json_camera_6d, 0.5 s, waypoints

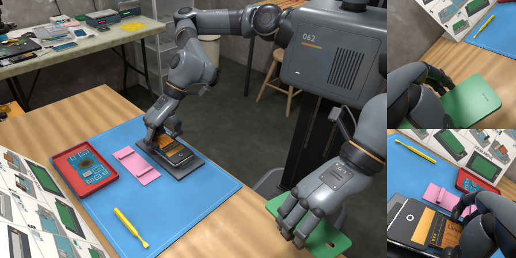R -81 39 804, 9 82 57, -84 37 -39, 25, tips 17 18 108, 27 75 109, 6 45 64, -14 43 57. L 202 162 516, 1 79 61, 89 -29 36, 67, tips 17 -6 124, 28 -90 125, 6 -90 125, -16 -90 121. Camera 1355, -1 -79 -61
{"right": {"position": [-0.081, 0.039, 0.804], "rotation": [0.529, 0.442, -0.724, -0.843, 0.366, -0.393], "gripper": 0.025, "thumb": [0.017, 0.018, 0.108], "index": [0.027, 0.075, 0.109], "middle": [0.006, 0.045, 0.064], "ring": [-0.014, 0.043, 0.057]}, "left": {"position": [0.202, 0.162, 0.516], "rotation": [-0.465, -0.534, 0.706, 0.885, -0.294, 0.361], "gripper": 0.067, "thumb": [0.017, -0.006, 0.124], "index": [0.028, -0.090, 0.125], "middle": [0.006, -0.090, 0.125], "ring": [-0.016, -0.090, 0.121]}}

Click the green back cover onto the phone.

{"right": {"position": [-0.080, 0.042, 0.807], "rotation": [0.529, 0.443, -0.724, -0.844, 0.368, -0.391], "gripper": 0.011, "thumb": [0.019, 0.029, 0.106], "index": [0.026, 0.065, 0.106], "middle": [0.006, 0.045, 0.065], "ring": [-0.013, 0.042, 0.058]}, "left": {"position": [0.201, 0.162, 0.516], "rotation": [-0.465, -0.534, 0.706, 0.885, -0.294, 0.361], "gripper": 0.051, "thumb": [0.018, -0.021, 0.123], "index": [0.029, -0.082, 0.125], "middle": [0.004, -0.085, 0.124], "ring": [-0.018, -0.088, 0.121]}}
